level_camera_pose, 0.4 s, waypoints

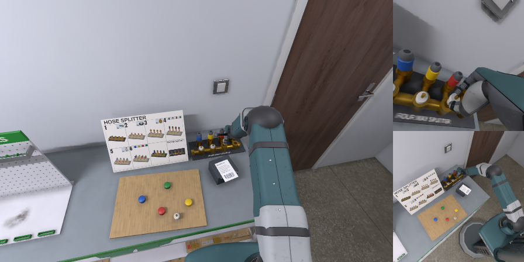R 165 829 718, -12 99 4, 18 -2 98, 11, tips 15 29 124, 15 64 125, 7 46 62. Base. Camera 928, 0 73 69, 100 0 0
R541707430488599504518498598011t500500500i500500500m500500500 B500500500

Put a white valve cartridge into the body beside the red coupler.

R541713430488599504518498598000t502519494i504481493
